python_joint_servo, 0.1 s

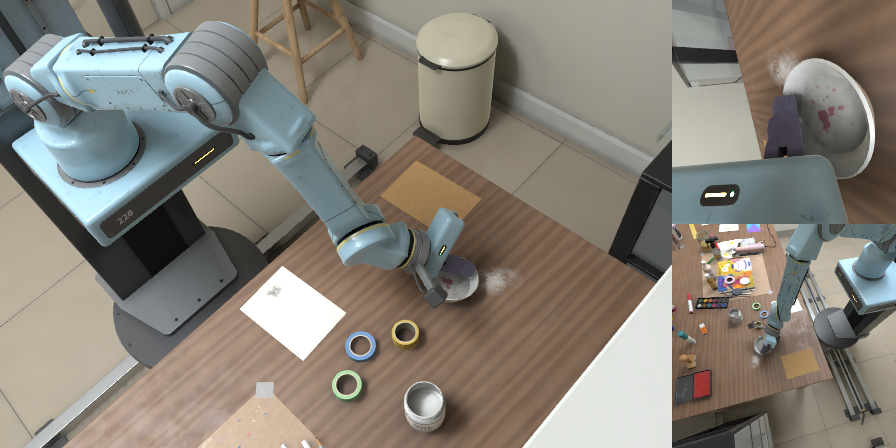R joints -15 64 4 95 135 41 59, 680 279 29, 59 57 -57, 0 -70 -71, 0. Torso joints 533. Base. Camera 983 -147 921, -48 32 -82, 69 71 -13
arm.servo_j([-0.269, 1.121, 0.078, 1.657, 2.351, 0.715, 1.036])
arm.gripper.move(0.000)
torso.move(0.533)
base.move(0.000, 0.000, 0.000)

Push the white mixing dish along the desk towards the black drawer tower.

arm.servo_j([-0.287, 1.147, 0.090, 1.581, 2.364, 0.655, 1.075])
